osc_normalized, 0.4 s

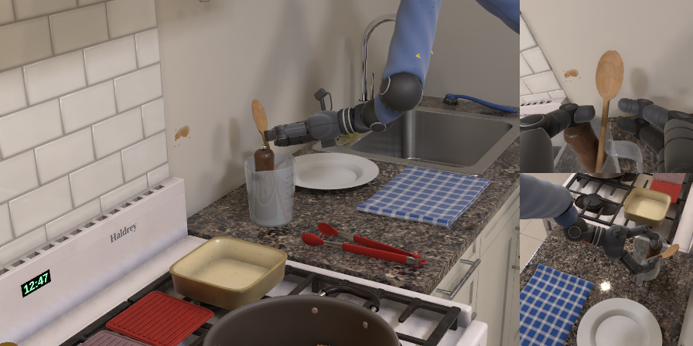R 613 -886 184, 23 -94 -27, -94 -14 -30, 32, tips 0 -28 158, 15 26 160, -15 26 160. Camera 2145 58 789, -79 -50 -36, -53 85 -3

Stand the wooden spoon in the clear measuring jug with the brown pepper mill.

[-0.033, 0.122, 0.038, 0.000, 0.000, 0.000, 0.43, 0.000, -0.038, 0.000, 0.000, 0.036, 0.000, 0.000, 0.036, 0.000]
